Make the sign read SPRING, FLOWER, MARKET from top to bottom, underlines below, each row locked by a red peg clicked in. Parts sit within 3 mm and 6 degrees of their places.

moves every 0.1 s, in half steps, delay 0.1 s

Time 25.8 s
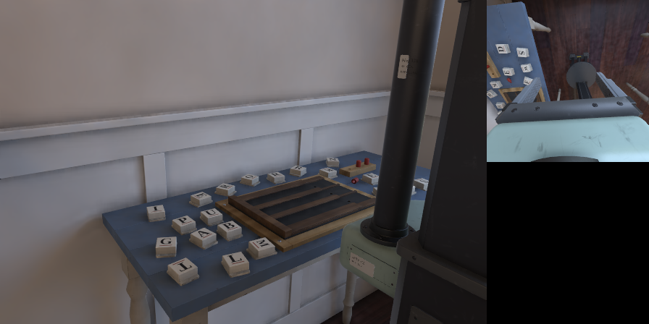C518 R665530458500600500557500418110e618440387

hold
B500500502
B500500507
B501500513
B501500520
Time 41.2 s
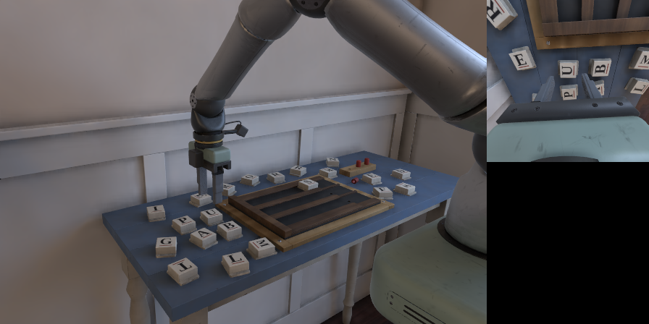C518 R478587447501600500560500420054e526477389

R438512459
R462508475500498502500
R484504489
R494502497
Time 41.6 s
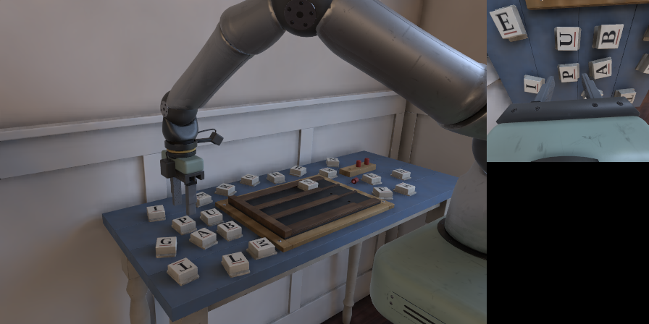C518 R467590439500600500561500421054e521484385

hold
hold
R500508500
R500516500e493512495
R502530498
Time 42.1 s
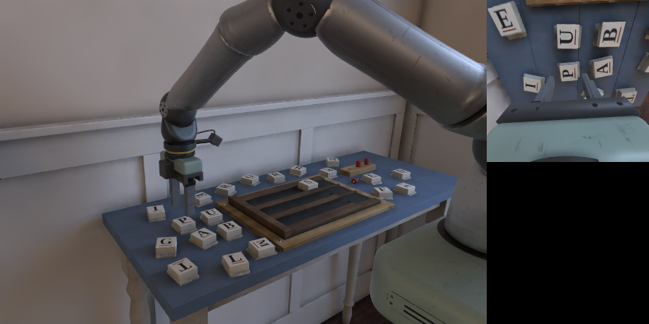C518 R466590439500600500561500421054e521484385

R503540496
R500534500
R500522500
R500510500
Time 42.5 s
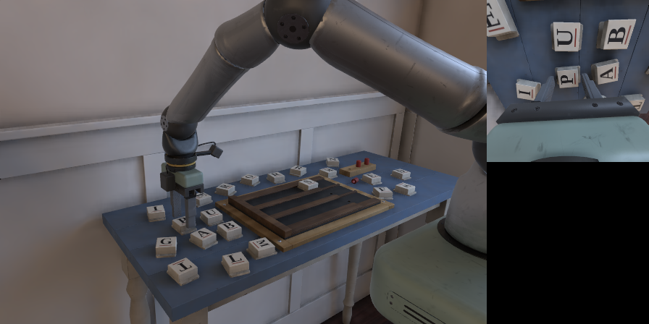C518 R466597439500600500561500421054e519488385

hold
hold
R500498500500500500476
hold
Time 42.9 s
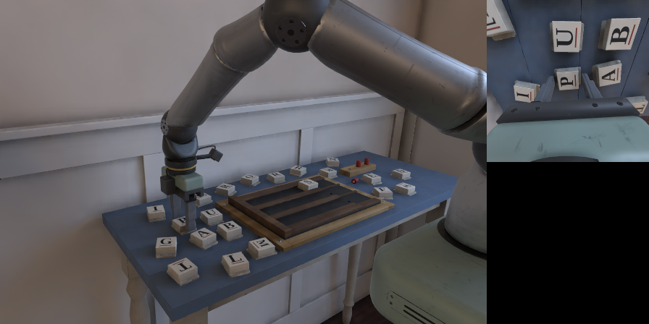C518 R466599439500600500561500421054e518489385

hold
hold
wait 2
R500484500
R502466500
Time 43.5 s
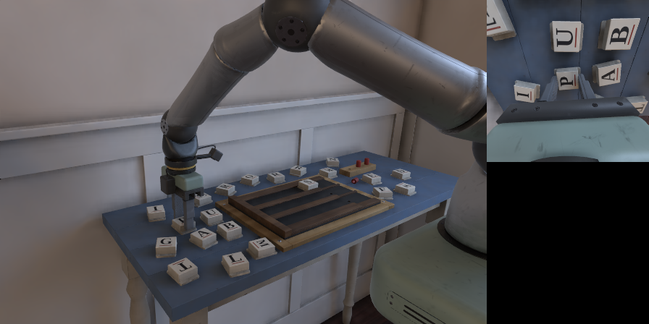C518 R466599439500600500561500421039e518489385

R511448506
R524440514
R549450533
R576468552
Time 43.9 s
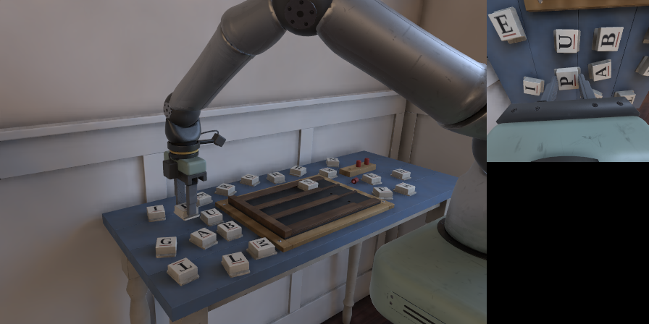C518 R469588440500600500561500421039e522482385

R594480565500502500500
R604486569e533466534
R605490571500502498500
R605492571
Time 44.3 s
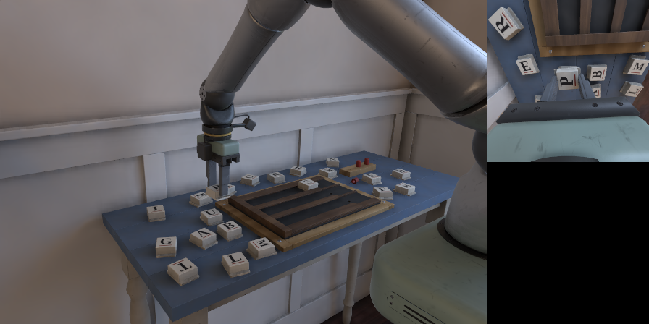C518 R488583454499600500561500420039e530473391

R605494571
R606496569500502500500
R606500569
R605502571500502500500
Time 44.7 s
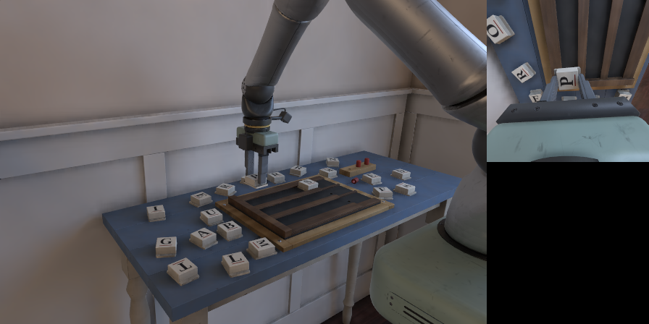C518 R512582469500600500560500420039e537468402

R605506571e524498557
R603508571
R604512569500502498500
R604514569
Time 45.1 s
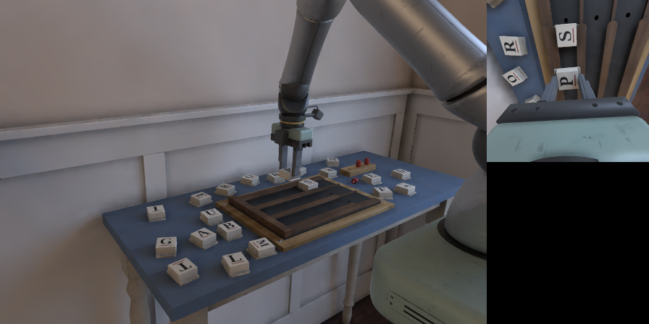C518 R535583485500600500559500419039e543467415

R594516563500502500500
R580520555
R553526536
R525534517
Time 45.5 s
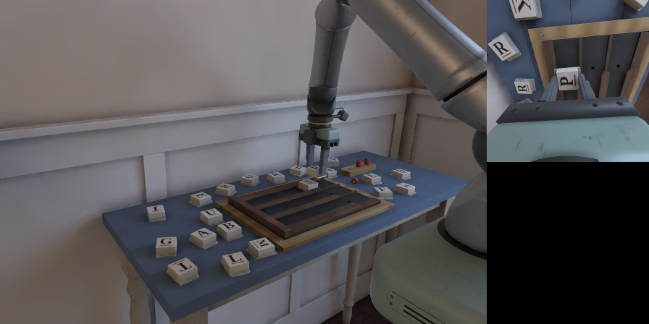C518 R555587499500600499558499418039e550470430

R509534506
R502528500
R500520500
R498512500
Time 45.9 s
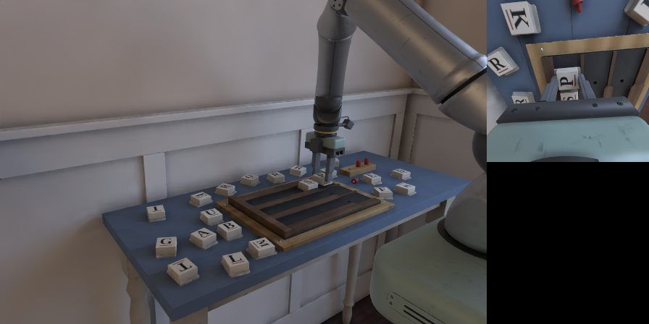C518 R559594501500600500558500418039e551474435

R500506500
R500502500
hold
hold
R487500492
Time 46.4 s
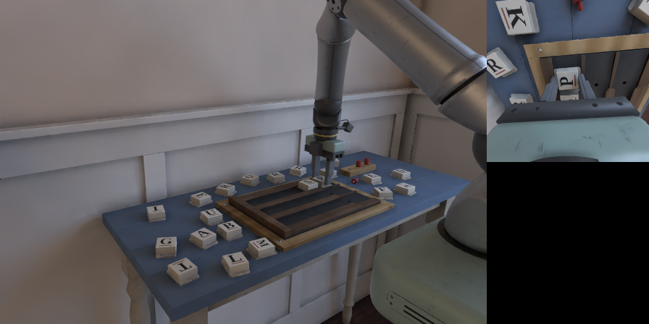C518 R559595501500600500558500418039e550475436

R473502481
R460502473e477498471
R453502467
R457502470
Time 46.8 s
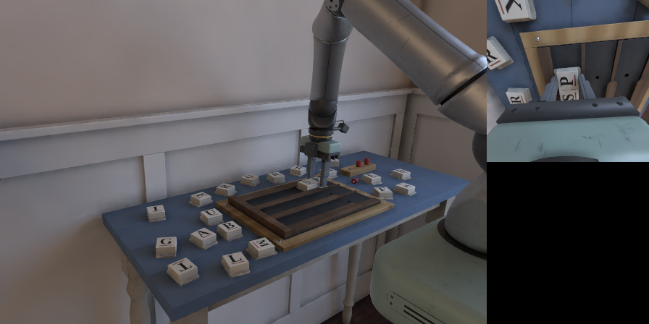C518 R554595497500600500558500418039e548474432

R468502476500502500515
R482502487
hold
hold
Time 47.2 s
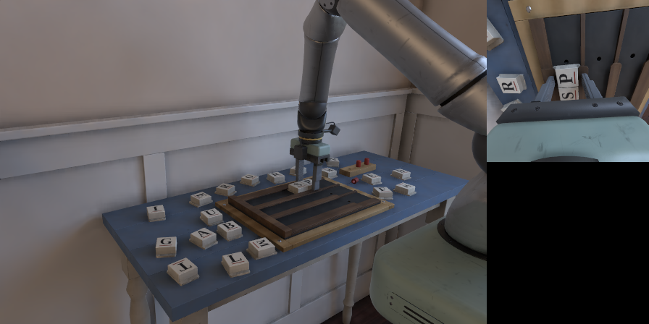C518 R547595492500600500557500418054e544474427

hold
hold
R500484502
R497470504500496500500
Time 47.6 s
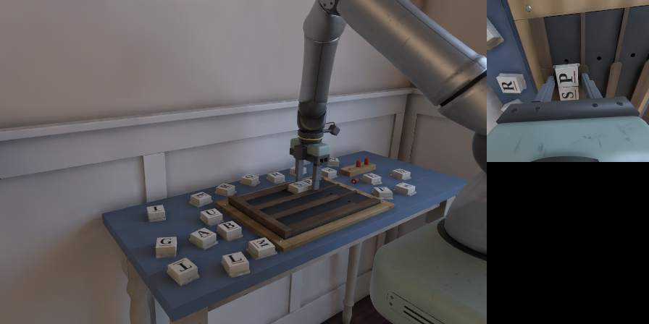C518 R547595492500600500557499418054e544474427

R492468513502478498500
R483474525505458497500
R470482541507432495500
R460490556509410494500
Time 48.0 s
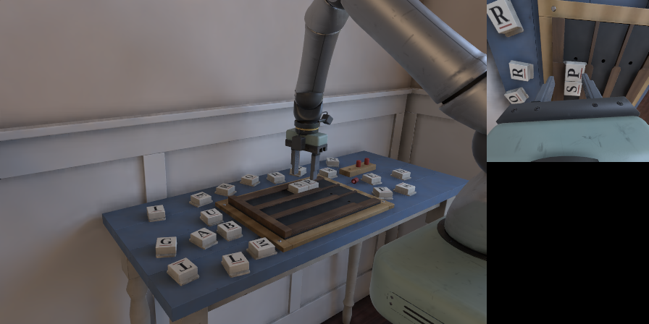C518 R544589496502600502575500433054e546471426

R452496563511402494500
R450498564511400496500
R452502563512400500500e519516540
R455506559512406502500e525516543
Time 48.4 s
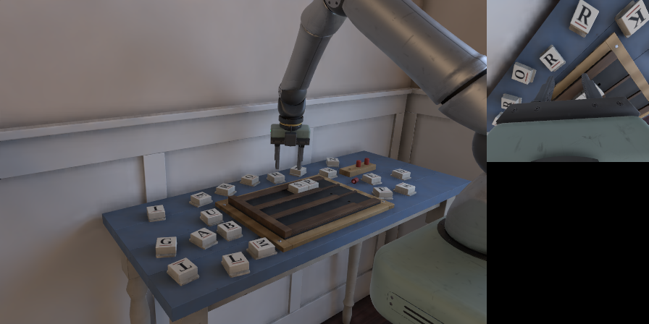C518 R533588510500599511600500502054e548474432

R464506542509430504500
R477504526506456503500
R490502512502480500500
R497502504500494500500
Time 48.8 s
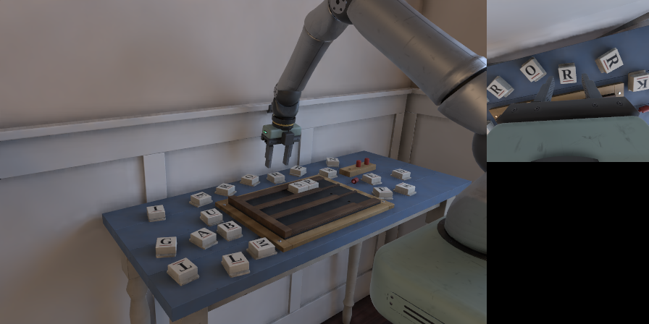C518 R527589518492599515588500547054e553476440

R500500500
hold
R500500500
R500508500
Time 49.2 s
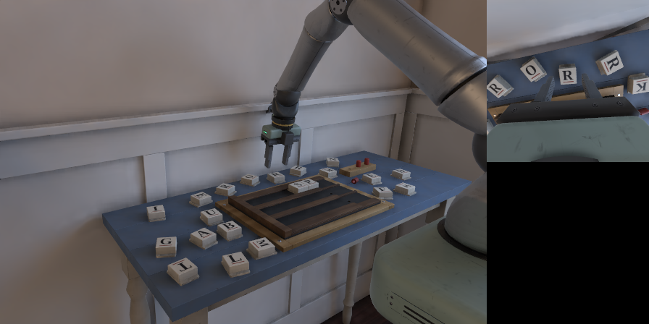C518 R527589518492599515588500547054e553477440

R500520500
R500536500500498500500
R500544500
R500538500
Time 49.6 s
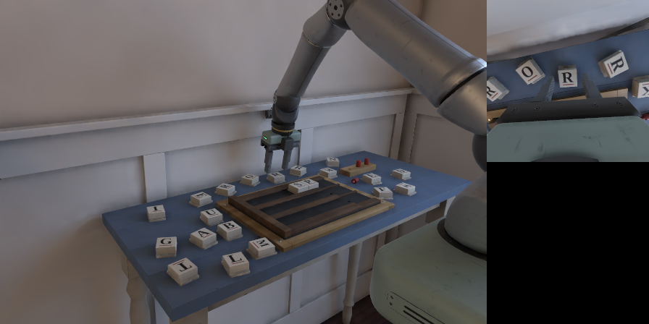C518 R527595518492599515588500548054e553479442

R500524500
R500512500
hold
hold
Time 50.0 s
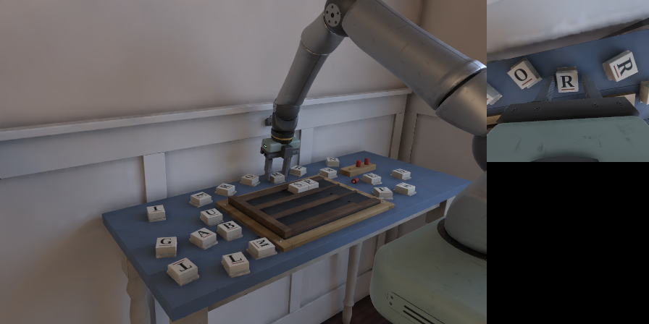C518 R527599518492599515588500548054e552482444

R500500500500500500476
hold
hold
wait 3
R500486500
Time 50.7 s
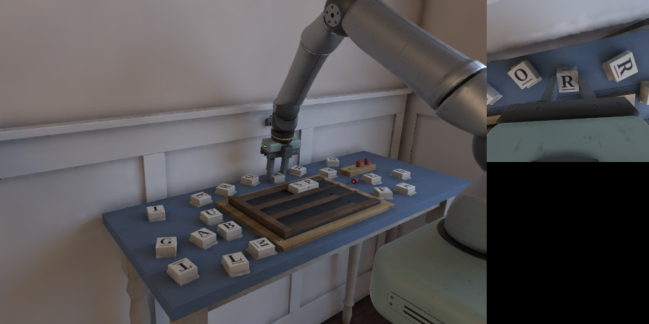C518 R527599518492599515588500548039e552482444

R502468498
R509448495500498500500
R520442491
R546452480500496500500
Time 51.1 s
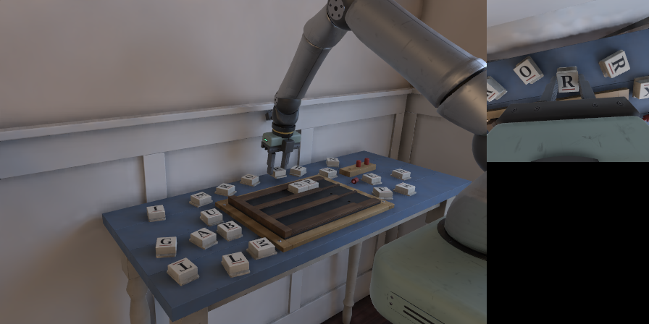C518 R527593518492599515587500549039e554478442

R573470468500494500500
R592488459500492500500
R602498453500490500500
R597506454500492500500
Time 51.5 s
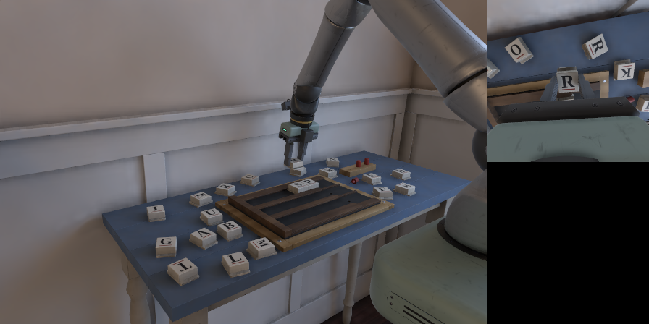C518 R542586512491598515585500552039e564467438

R584514462498494500500
R555526475498494500500
R529534487
R511530496
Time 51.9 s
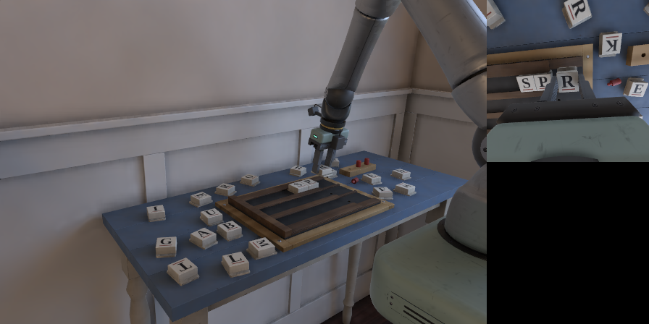C518 R560589503490598514582500557039e575461438

R502520498
R500510500
hold
hold
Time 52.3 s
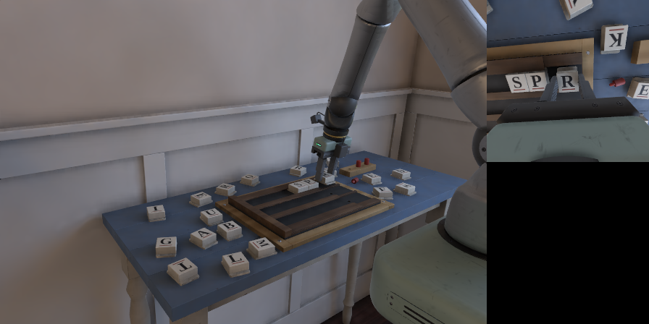C518 R561593503490598514582500557039e576463441

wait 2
R498502500
R498506502
R498512502
R500514500
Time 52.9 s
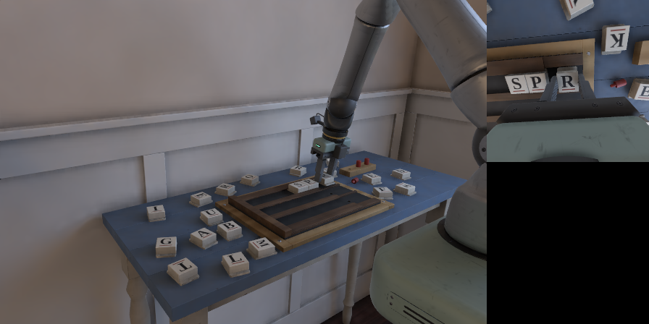C518 R561594503490598514582500557039e576464441

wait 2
R500502500
hold
R498502500500500500510
R493500495500500500507
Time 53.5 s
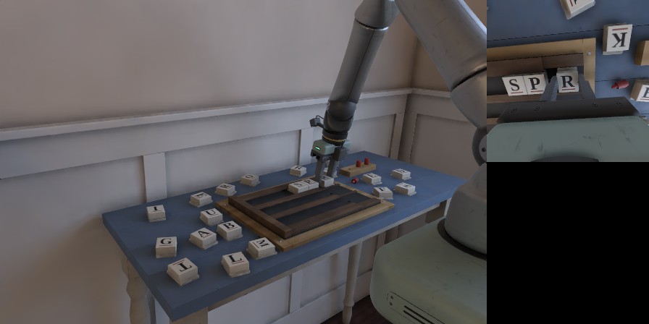C518 R561596503490598514582500557039e576465442

R488500490
R478498484
R469498480
R464500475
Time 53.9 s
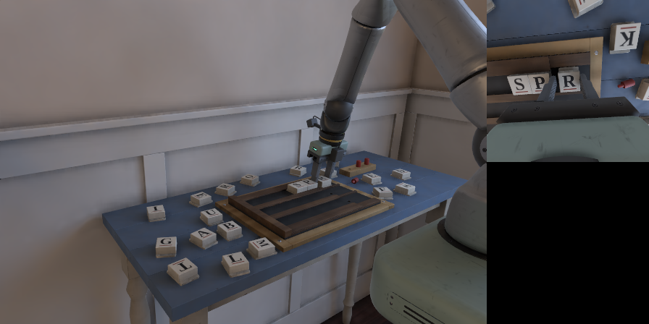C518 R557596500490598514582500557046e574464441

R466500476e471498481
R466500476e471498481
R466500476
R475500481
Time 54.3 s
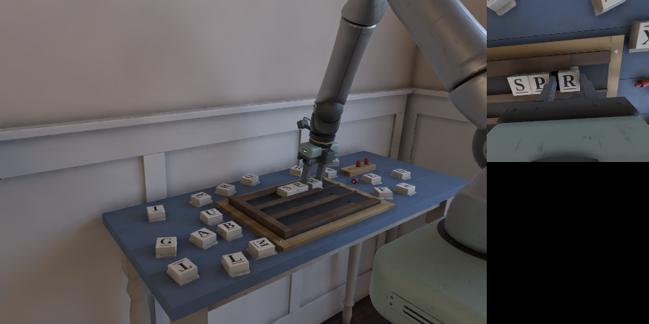C518 R549596495490598514582500557046e568464437

R484500489500500500506
R491500494
hold
hold
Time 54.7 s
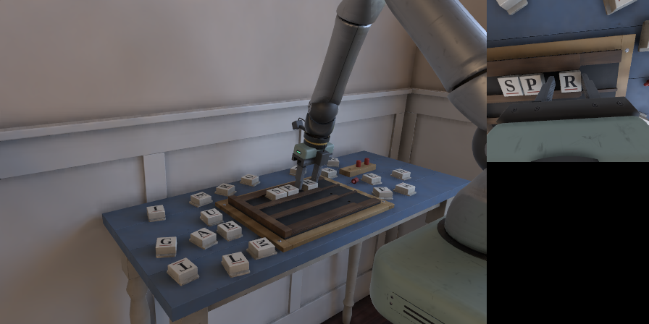C518 R546596493490598514582500557052e566463435

hold
hold
R500484500
R498468500500502500500
R481464493500510500500
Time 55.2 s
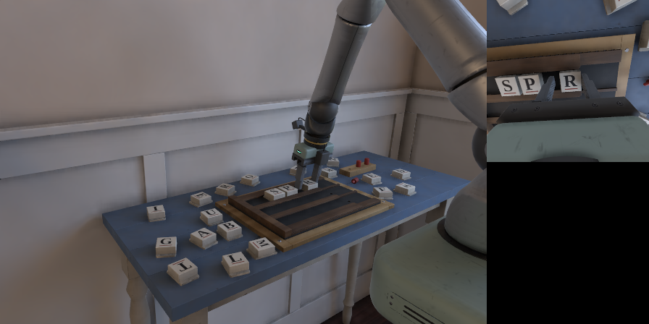C518 R546594493490598514582500557052e566463434

R456468482498522500500
R424476470496540497500
R401482462494554497500
R386486457494560497500
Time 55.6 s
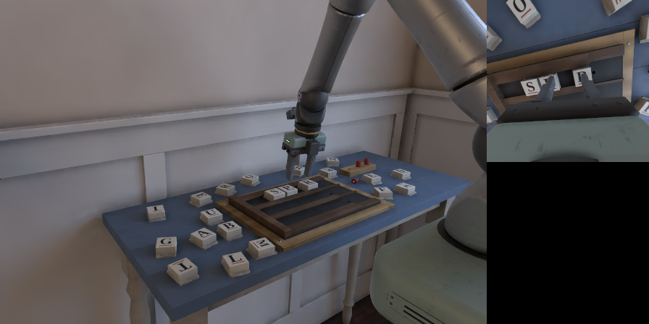C518 R537587489493599514591500542052e558461424

R384488455494562499500
R382492453494564501500
R382494455494564501500
R380498454494564501500
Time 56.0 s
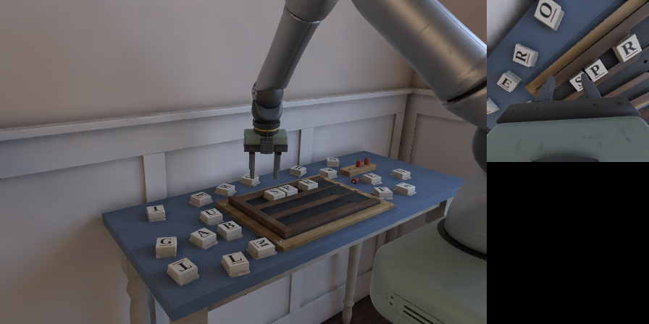C518 R512585479500599511600500497052e539468409

R380502452496564501500
R380504452495564503500e442564461
R382506455495564505503e448566471
R382510455495564505500e453570479
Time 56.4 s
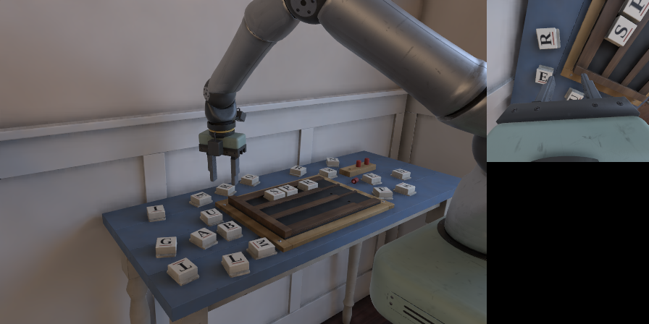C518 R485584469504600506587500450052e526480400

R382514455495562505500
R384516455497560506500
R391516460497558506500
R418514469497544506500
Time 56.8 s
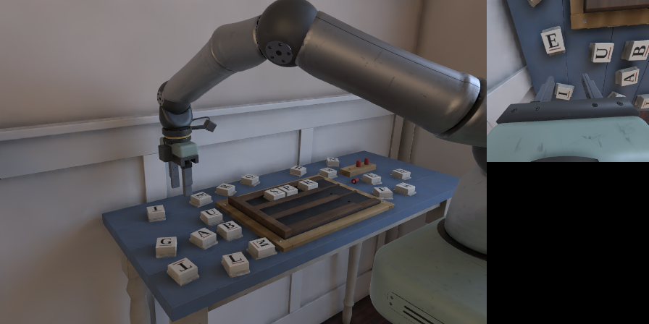C518 R459587459502600501555500416055e516497396

R450512483499528504500
R477504494
R492500501500504502500
R502500502
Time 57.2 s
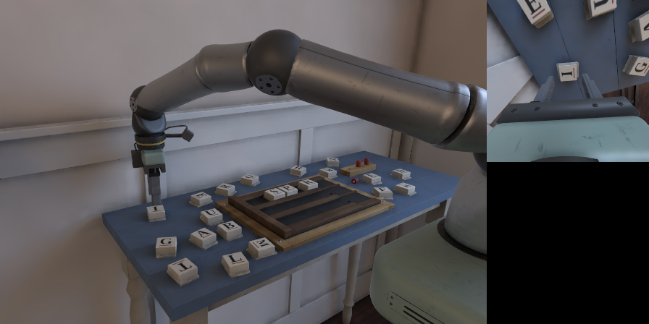C518 R447589454500600500534500406055e513506398

hold
R500500500
hold
R502508500
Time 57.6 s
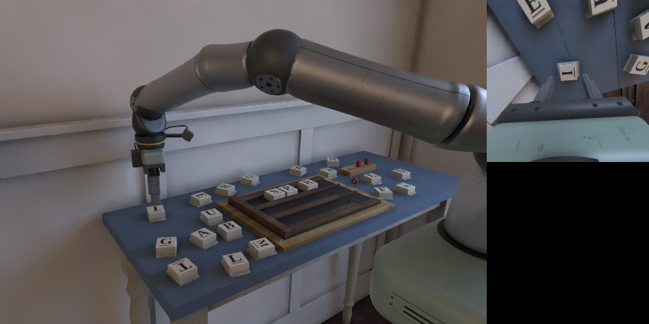C518 R447589454500600500533500406055e513506398

R502518500
R502532500
R504540501
R504534501
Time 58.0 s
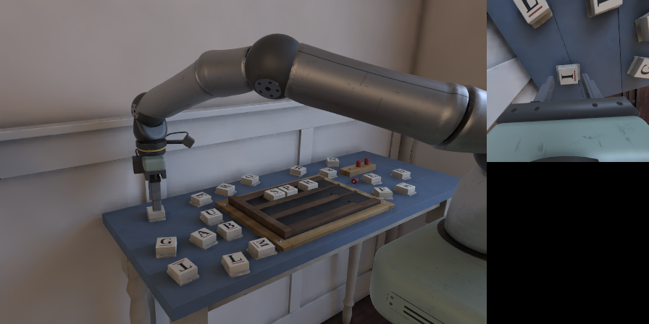C518 R447595454500600500534500406055e513507398

R502522500
R500510500
hold
hold
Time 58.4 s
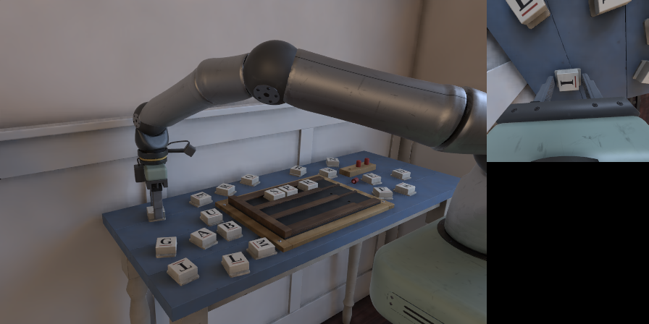C518 R447599454500600500534500406055e512510399

R500500500500500500475
hold
hold
hold
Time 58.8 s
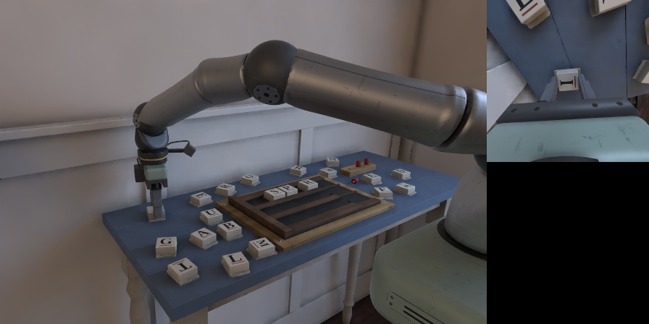C518 R447599454500600500534500406039e512510399

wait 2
R500484500
R502466500
R509448504
R523440510500498500500
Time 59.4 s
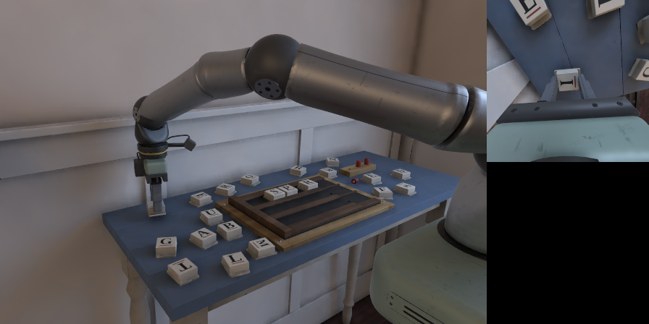C518 R448594454500600500534500406039e513507398

R553452524500496500500e517446487
R581470535500494498500
R602480542500494498500
R612484546500492500500
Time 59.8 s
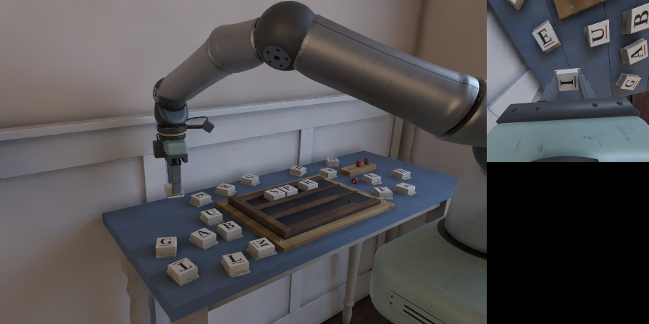C518 R461585460500600500537500407039e516496396

R616488547500492500500
R615492549500492498500
R615494549500492498500e532460524
R615494549500492498500e532464526
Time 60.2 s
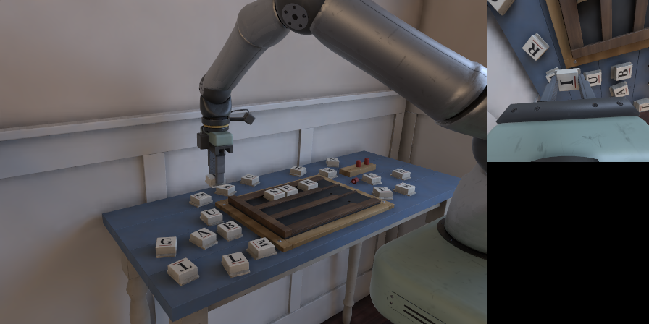C518 R487582471500600500542500409039e524482399

R615496549500492500500e533468532
R615500549500492500500
R613504548500492498500
R613504548500492498500
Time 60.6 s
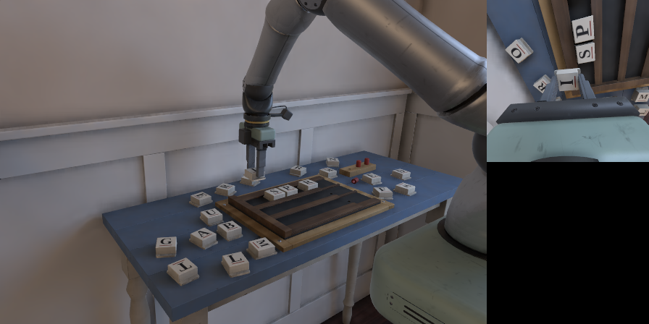C518 R512582481500600500548500412039e532475406

R616506547500492500500
R616508547500494500500
R613512548500494500500
R611514548500492500500e535502557
